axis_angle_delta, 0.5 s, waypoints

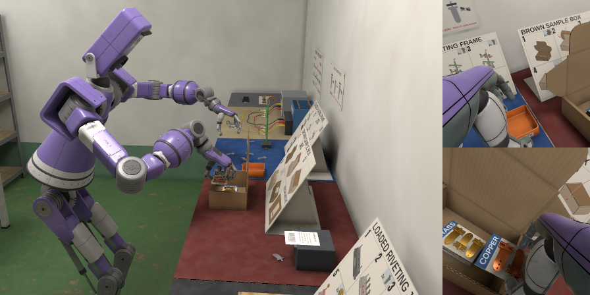R 542 -98 936, -5 4 -100, 100 1 -5, 33, tips 15 14 111, 16 79 109, 6 45 63, -10 43 56. L 549 270 1009, 13 -42 -90, -98 9 -18, 43, tips 15 -7 120, 15 -86 121, 6 -43 74, -10 -40 66. Base. Camera 685 -1590 1586, -9 94 -33, 100 9 0

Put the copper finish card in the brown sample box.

right position: 2.1 9.5 -1.2; rotation: -0.48 0.88 -0.01 0.3; gripper: 1.8; thumb: 0.1 1.3 -0.3; index: 0.2 -1.2 -0.3; middle: 0.0 0.0 0.0; ring: 0.0 0.0 0.0
left position: 0.0 0.0 0.0; rotation: -0.98 -0.17 -0.03 0.1; gripper: 4.3; thumb: 0.0 0.0 0.0; middle: 0.0 -0.1 -0.1; ring: 0.0 0.0 0.0
base: 0.0 0.0 0.0
